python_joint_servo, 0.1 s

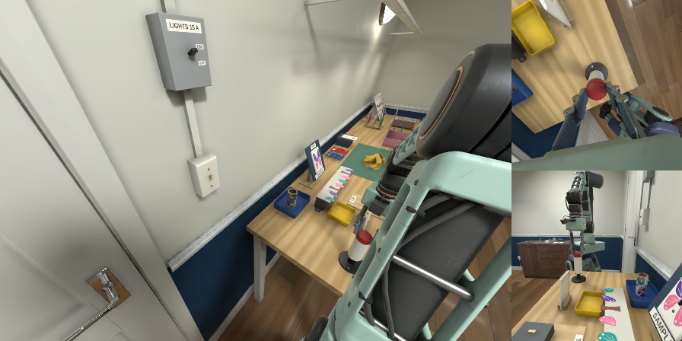R joints 54 15 7 113 -2 53 17, 313 -314 179, 0 1 -100, -89 -45 0, 43. Torso joints 351. Base. Camera 7 119 687, 82 -15 -56, -18 -98 0
arm.servo_j([0.950, 0.264, 0.129, 1.964, -0.041, 0.923, 0.298])
arm.gripper.move(0.043)
torso.move(0.351)
base.move(0.000, 0.000, 0.000)

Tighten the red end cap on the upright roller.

arm.servo_j([0.877, 0.265, 0.041, 1.960, -0.004, 0.914, 0.761])
arm.gripper.move(0.032)
